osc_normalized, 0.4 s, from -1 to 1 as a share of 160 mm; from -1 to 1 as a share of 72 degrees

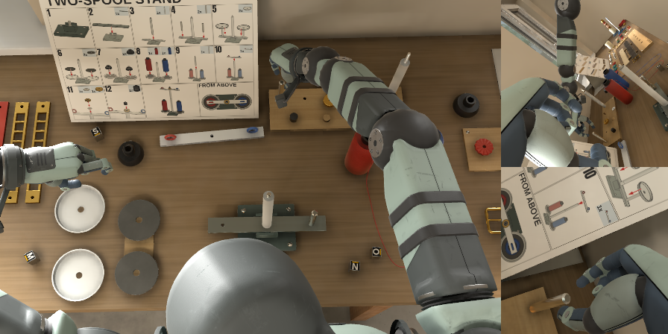R 666 -42 869, -1 1 -100, 87 50 0, 16, tips 13 19 104, 13 59 105, 5 37 62, -9 33 55. L 383 279 1073, 9 -41 -91, -19 89 -42, 28, tips 13 -11 90, 13 -67 91, 5 -36 62, -8 -34 55. Base. Camera 77 30 1935, 35 0 -94, -3 -100 -1

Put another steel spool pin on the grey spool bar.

[0.002, -0.010, -0.143, 0.000, 0.000, 0.000, 0.60, 0.000, 0.000, 0.000, 0.000, 0.000, 0.000, 0.000, 0.000, 0.000, 0.000, 0.000, 0.000, 0.000, 0.000, 0.000, 0.000, 0.000, 0.000, 0.32, 0.000, 0.000, 0.000, 0.000, 0.000, 0.000, 0.000, 0.000, 0.000, 0.000, 0.000, 0.000, 0.000, 0.000, 0.000]
